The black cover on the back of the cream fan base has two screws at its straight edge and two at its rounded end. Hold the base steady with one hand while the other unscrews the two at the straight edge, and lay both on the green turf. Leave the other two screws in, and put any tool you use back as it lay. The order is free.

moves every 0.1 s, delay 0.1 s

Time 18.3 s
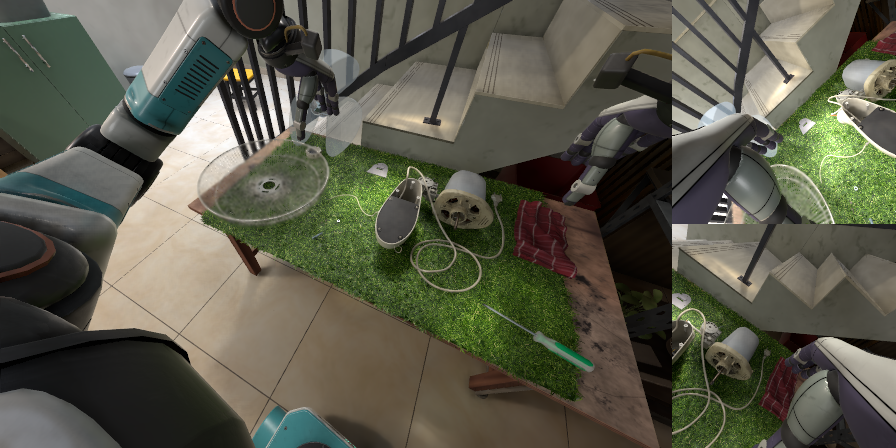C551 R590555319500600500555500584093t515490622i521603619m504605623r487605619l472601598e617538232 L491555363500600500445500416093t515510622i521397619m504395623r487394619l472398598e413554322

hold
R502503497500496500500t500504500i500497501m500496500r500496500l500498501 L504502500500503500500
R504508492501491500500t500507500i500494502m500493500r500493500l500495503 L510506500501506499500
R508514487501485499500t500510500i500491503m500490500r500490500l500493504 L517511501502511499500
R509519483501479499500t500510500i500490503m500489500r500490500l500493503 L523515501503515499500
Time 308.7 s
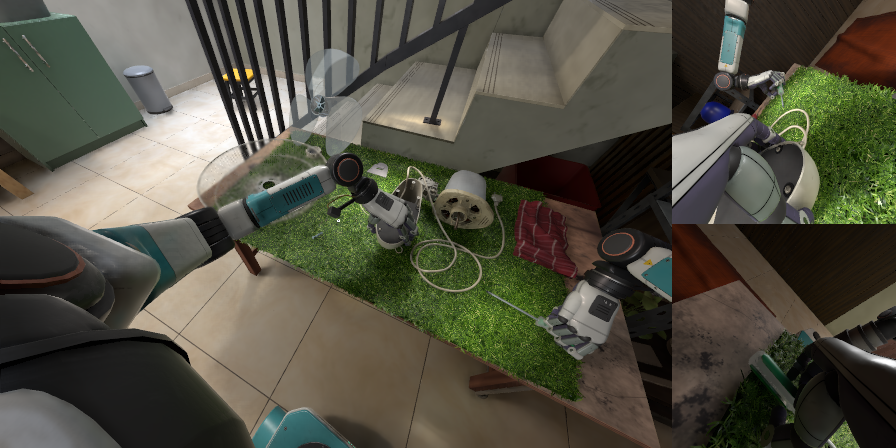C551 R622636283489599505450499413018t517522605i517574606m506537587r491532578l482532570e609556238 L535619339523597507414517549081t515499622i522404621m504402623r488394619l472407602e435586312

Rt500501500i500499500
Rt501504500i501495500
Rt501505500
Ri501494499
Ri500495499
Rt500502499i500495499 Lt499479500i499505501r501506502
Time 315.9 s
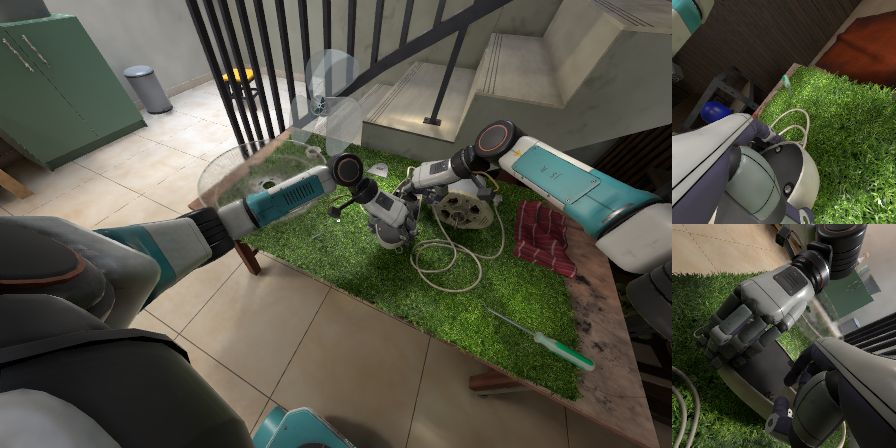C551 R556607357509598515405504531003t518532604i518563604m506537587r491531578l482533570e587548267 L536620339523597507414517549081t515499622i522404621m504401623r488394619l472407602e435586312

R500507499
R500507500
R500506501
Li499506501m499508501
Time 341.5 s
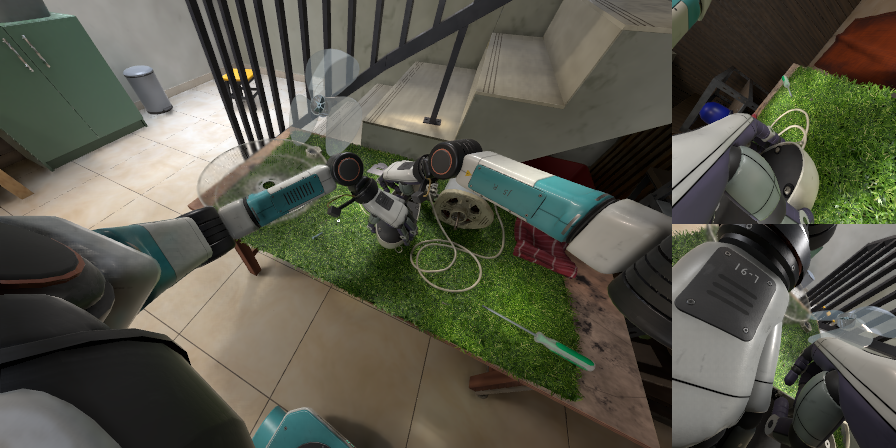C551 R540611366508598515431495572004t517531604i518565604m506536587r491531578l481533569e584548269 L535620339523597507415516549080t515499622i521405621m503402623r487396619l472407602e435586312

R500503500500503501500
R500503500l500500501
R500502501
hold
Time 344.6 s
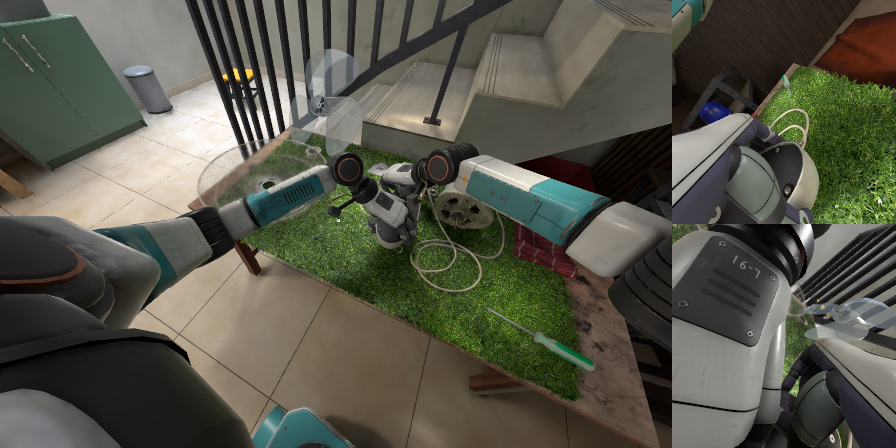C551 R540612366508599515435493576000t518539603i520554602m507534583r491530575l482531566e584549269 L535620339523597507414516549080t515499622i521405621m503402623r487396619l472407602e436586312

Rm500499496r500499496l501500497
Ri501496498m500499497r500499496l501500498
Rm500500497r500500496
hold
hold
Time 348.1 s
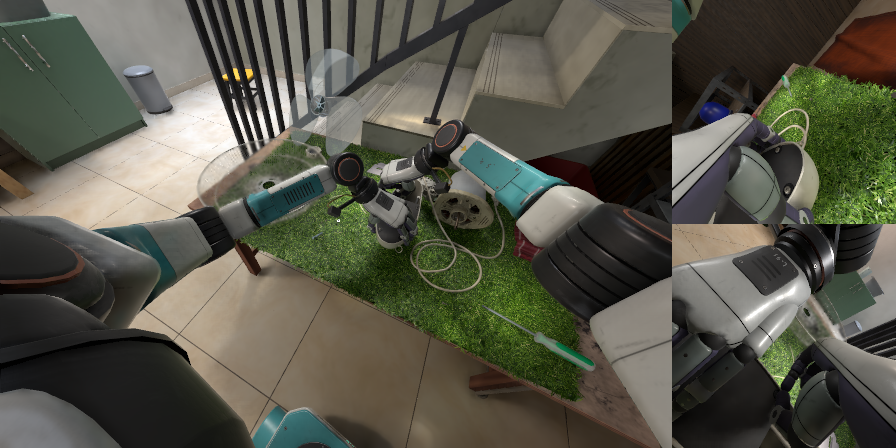C551 R539612366508599515404503528000t518539604i520554603m507533575r492529568l483531560e568550276 L535620339523597507414516549080t515499622i521405621m504402623r487396619l472407602e436586312

R500499500500496499500
R500498500500497499500
hold
R500499499500500500500
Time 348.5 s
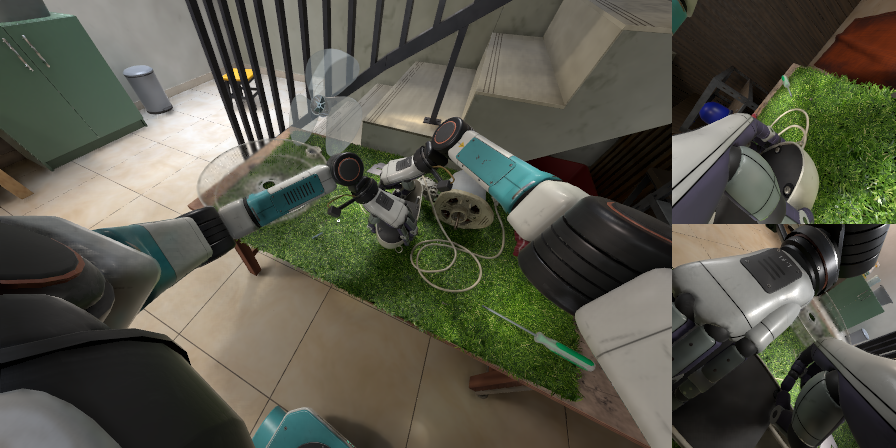C551 R539612366508598516403504522000t518539604i520554603m507533575r492529568l483531560e565549278 L535620339523597507414516549080t515499622i521405621m504402623r487396619l472407602e435586312

hold
hold
R500498500
R500497500
hold
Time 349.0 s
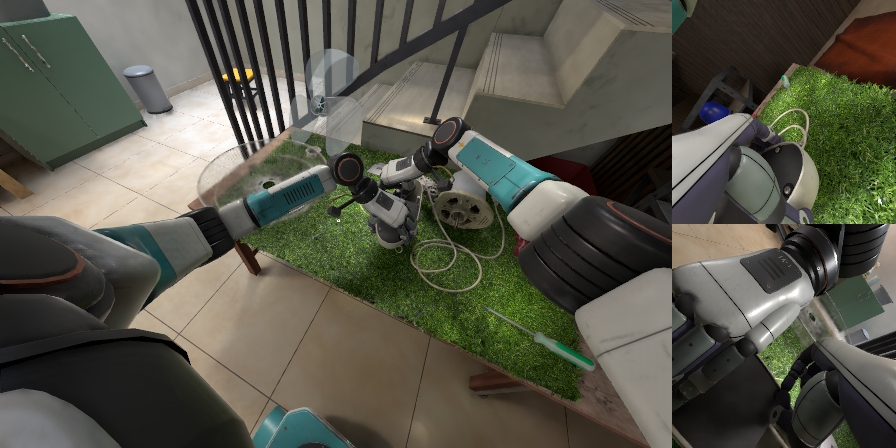C551 R539612366508599515403504522000t518539604i520554603m507533575r492529568l483531560e565549278 L535620339523597507414516549080t515499622i521405621m504402623r487396619l472407602e435586312

Ri501495496
hold
R500499499
hold
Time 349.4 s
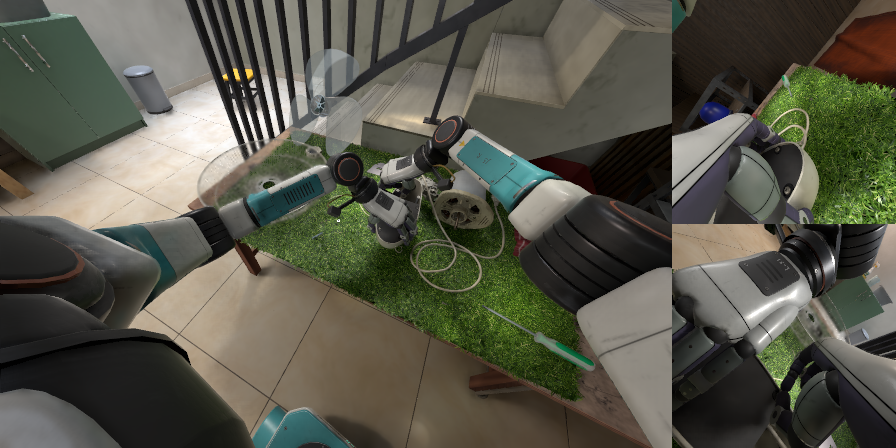C551 R539611366508598515403504522000t518539604i521553602m507533575r492529568l483531560e565548278 L535620339523597507414516549080t514499622i521405621m503402623r487396619l472407602e435586312

hold
Rt500503499i500497498r500500498
Rt500501500i500499500r500500499l500500501
Rt500499500i500501500r499500500l499500500
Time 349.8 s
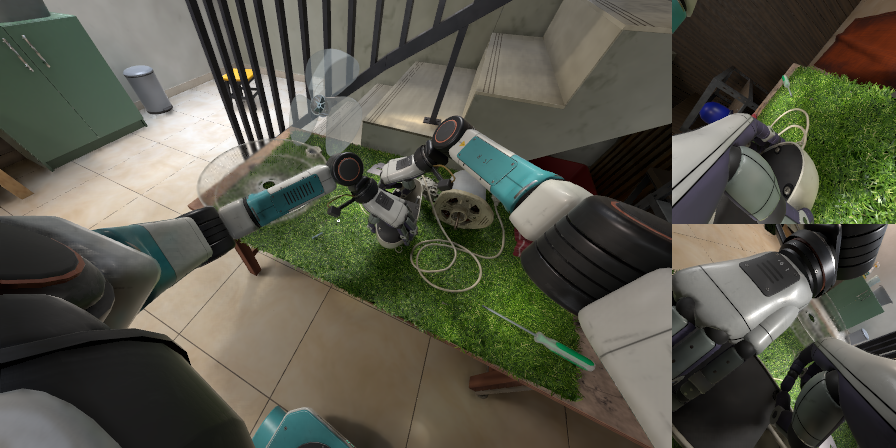C551 R539611366508598515403504522000t518539604i520553602m507533575r492529568l483531560e565548278 L535620339523597507414516549080t514499622i521405621m503402623r487396619l472407602e435586312

Rr499500500l501500500
Rt500498500i500501500r501500500l501500500
Rt500496501i499506502m500501505r500501503l500500504
Rt500493500i499509502m500502508r500502505l499500506
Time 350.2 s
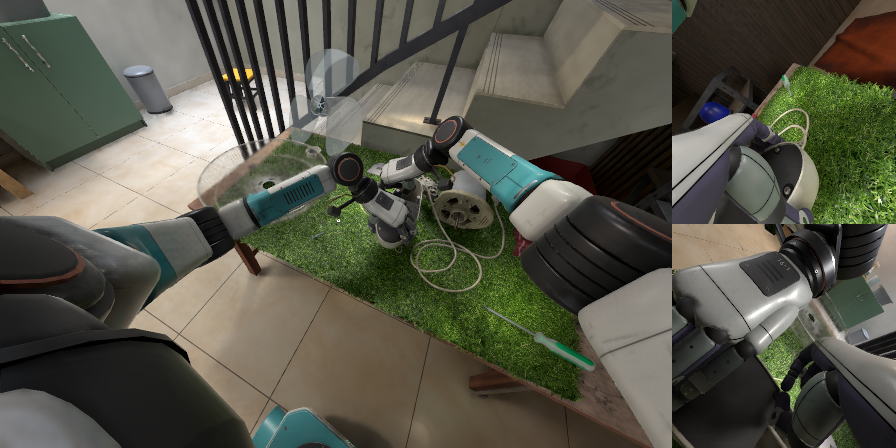C551 R539611366508598515403504522000t518537604i521554602m507533575r492529569l483531560e565548278 L535620339523597507414516549080t514499622i521405621m503402623r487396619l472407602e435586312

Rt500493500i498509502m500503509r499502505l499501505
Rm499502507r500501503l500501504
Rt500499500m499502504r500501503l500501504
Rm500501502l500501502
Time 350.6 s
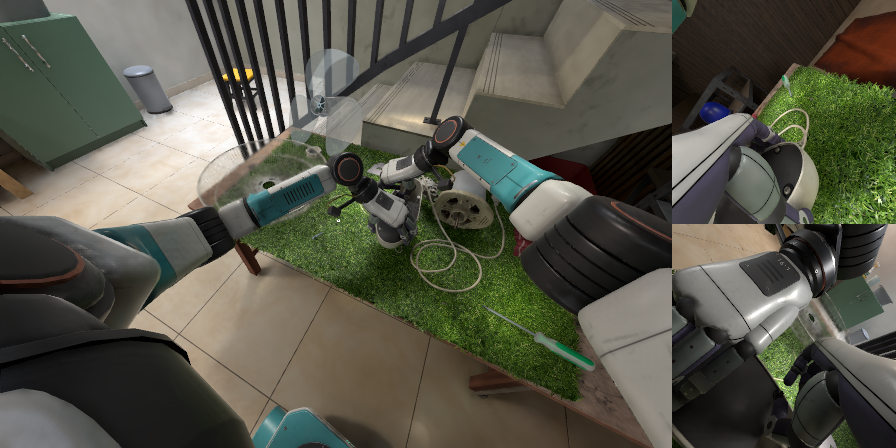C551 R539611366508598515403504522005t518530604i519564605m506536586r492531576l482532567e565548278 L535620339523597507414516549080t514499622i521405621m503402623r487396619l472407602e435586312

Rm500501501r500500502l500501502
Rl500501502
Rm500500501r500500501l500500503
Rl500500501
R500499500500501500500l500500501
R500499500500504501500
R500500500501508501500
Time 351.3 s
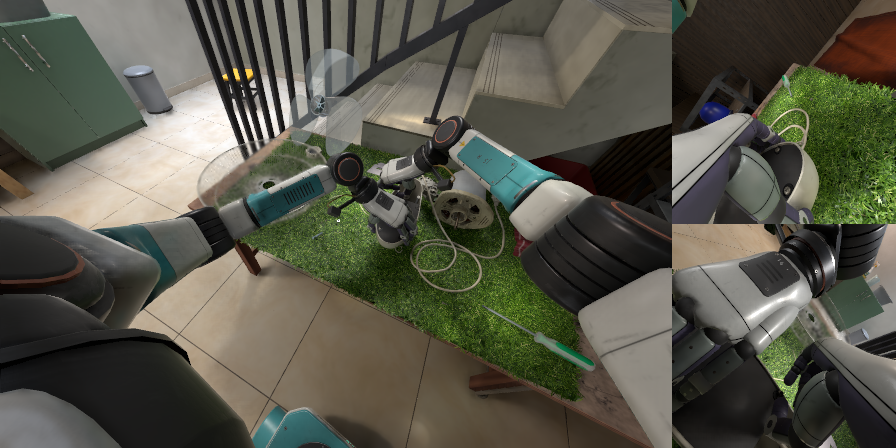C551 R539611366508598515403504523004t518531604i519564605m506536587r492532578l482532570e565548278 L535620339523597507414516549080t514499622i521405621m503402623r487396619l472407602e435586312

R501500499501511501500
R500500499501512502500
R500500499501513503500
R500500499501514503500
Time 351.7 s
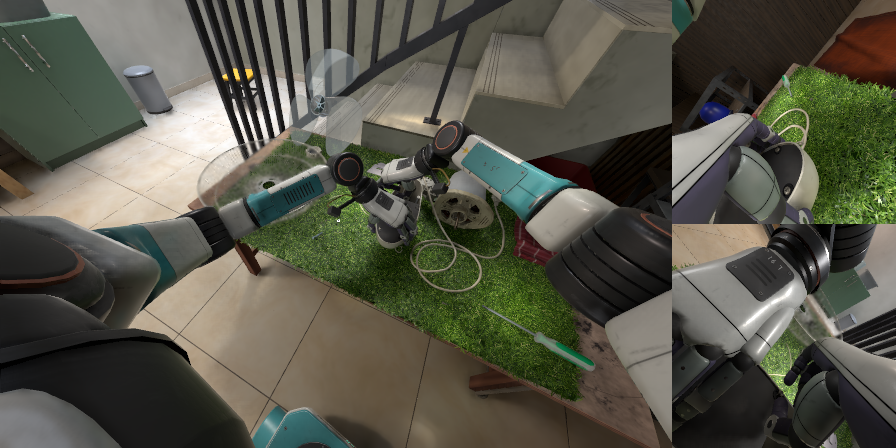C551 R539611366508598515408501539004t518531604i518564605m506536587r492532578l482532570e574550274 L535620339523597507414516549080t514499622i521405621m503402623r487396619l472407602e435586312

R501501500502515502500
R501501500502515502500
R500501500501514502500
R500500500501514502500
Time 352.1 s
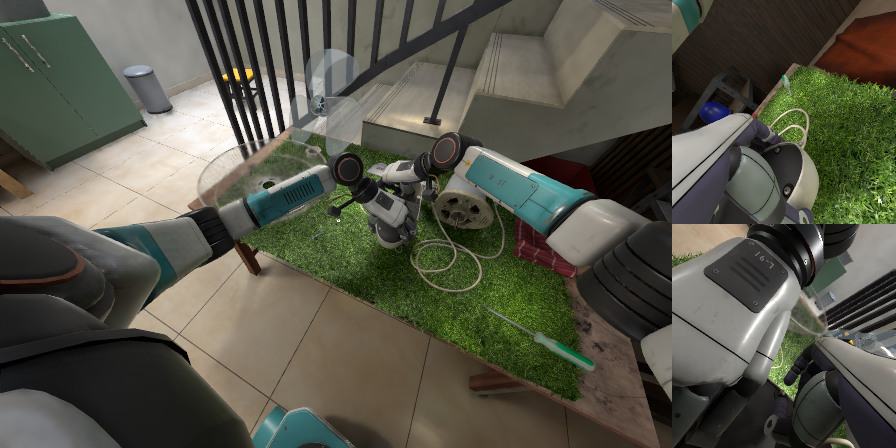C551 R539612366508598516418498557004t518531604i518564605m506536587r492532578l482532570e579550271 L535620339523597507414516549080t514499622i521405621m503402623r487396619l472407602e435586312

R501500500501514502500
R501501499501513503500
R500502499501511502500
R500501500501509501500
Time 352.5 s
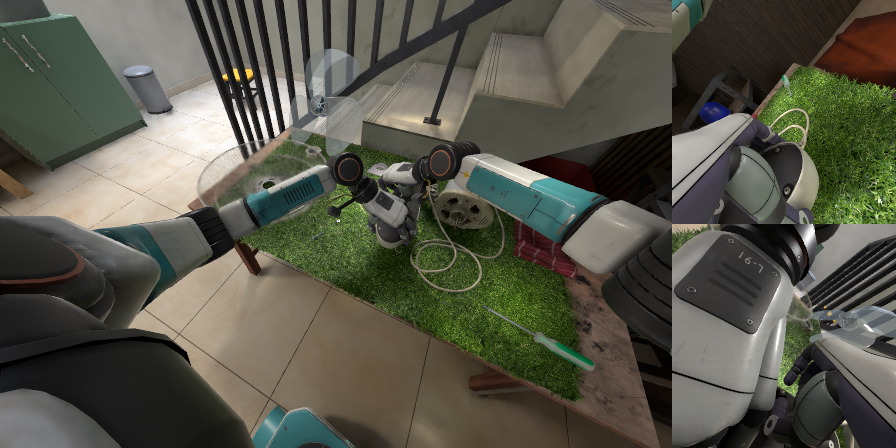C551 R540612366508599515433494574004t518531604i518564605m506536587r492532578l482532570e584549269 L535620339523597507414516549080t514499622i521405621m503402623r487396619l472407602e435586312

R500500500501506501500
Lt501479499i499505501m500507501
hold
hold
